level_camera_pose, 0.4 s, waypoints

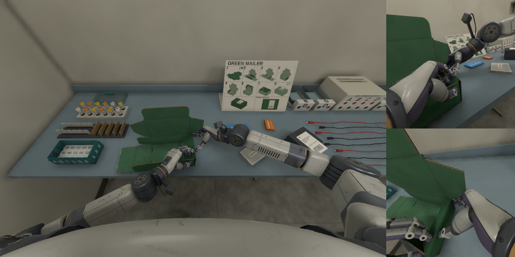R 8 568 367, -73 64 -24, -22 12 97, 88, tips 15 -5 125, 20 98 126, 5 97 126, -13 99 122, -27 96 106. L -15 566 271, 64 70 31, -14 51 -85, 25, tips 18 -32 123, 23 -78 126, 4 -66 124, -12 -64 122, -27 -66 109. Base. Head 0 52. Camera 636, 0 79 62, 100 0 0
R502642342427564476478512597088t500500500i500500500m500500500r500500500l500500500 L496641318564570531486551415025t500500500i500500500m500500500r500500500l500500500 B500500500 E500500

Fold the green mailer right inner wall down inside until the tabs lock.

R501643341427564476476509597086i500495500m501501500l499503498 L494643318563573527484545412008t498493498i498516498m500502500 E499500
